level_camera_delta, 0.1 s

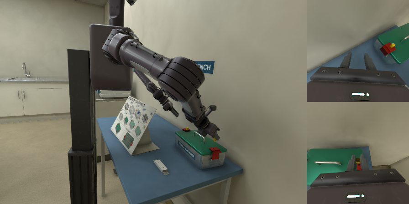R 337 334 772, 69 65 33, 44 0 -90, 14. L 199 348 1178, 72 67 -15, -20 0 -98, 40. Base. Camera 506, 1 22 98, 100 -6 0

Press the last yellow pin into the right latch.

R500507500500500500486 L500500500 B500500500
